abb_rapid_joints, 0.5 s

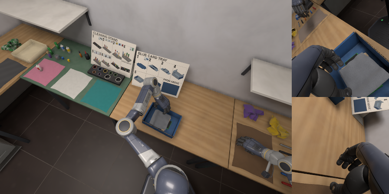R joints 75 77 -88 112 85 -57 -38, 455 -218 128, 27 -11 -96, 39 92 0, 39, tips 15 20 124, 21 74 125, 4 74 125, -13 75 122, -27 76 109. L joints 57 84 -81 56 117 -103 -99, 485 352 145, -1 0 -100, 24 97 0, 50, tips 15 -14 124, 21 -79 125, 4 -79 125, -13 -80 121, -27 -82 109. Torso joints 500. Base. Camera 61 334 1004, 48 15 -86, 37 -93 5
T_ROB_R: MoveAbsJ [74.7,76.6,-87.6,112.1,85.4,-57.3,-37.7], vmax, fine, tool0;
T_ROB_R: g_MoveTo 38.9;
T_ROB_R: Set_thumb [15.0,19.9,124.4];
T_ROB_R: Set_index [21.1,73.6,125.3];
T_ROB_R: Set_middle [4.0,73.8,125.4];
T_ROB_R: Set_ring [-13.0,74.9,121.6];
T_ROB_R: Set_little [-27.1,76.3,109.3];
T_ROB_L: MoveAbsJ [56.9,84.3,-80.9,56.3,116.7,-102.8,-99.4], vmax, fine, tool0;
T_ROB_L: g_MoveTo 49.7;
T_ROB_L: Set_thumb [14.9,-14.3,124.2];
T_ROB_L: Set_index [21.1,-79.3,125.2];
T_ROB_L: Set_middle [3.5,-78.8,125.5];
T_ROB_L: Set_ring [-12.5,-79.9,121.3];
T_ROB_L: Set_little [-27.3,-81.9,109.5];
Set_torso [499.6];
Set_base [0.0,0.0,0.0];

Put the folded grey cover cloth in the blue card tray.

T_ROB_R: MoveAbsJ [77.1,77.8,-85.7,115.6,86.9,-59.0,-36.4], vmax, fine, tool0;
T_ROB_R: g_MoveTo 50.4;
T_ROB_R: Set_thumb [14.9,14.6,124.4];
T_ROB_R: Set_index [21.2,79.0,125.3];
T_ROB_R: Set_middle [3.9,78.7,125.4];
T_ROB_R: Set_ring [-12.3,80.2,121.6];
T_ROB_R: Set_little [-27.2,81.7,109.4];
T_ROB_L: MoveAbsJ [60.9,84.3,-79.5,64.8,117.5,-102.5,-94.4], vmax, fine, tool0;
T_ROB_L: g_MoveTo 58.3;
T_ROB_L: Set_thumb [14.9,-10.2,124.2];
T_ROB_L: Set_index [21.2,-83.4,125.2];
T_ROB_L: Set_middle [3.5,-83.2,125.5];
T_ROB_L: Set_ring [-12.5,-84.0,121.3];
T_ROB_L: Set_little [-27.3,-86.1,109.5];
Set_base [0.0,0.2,0.0];
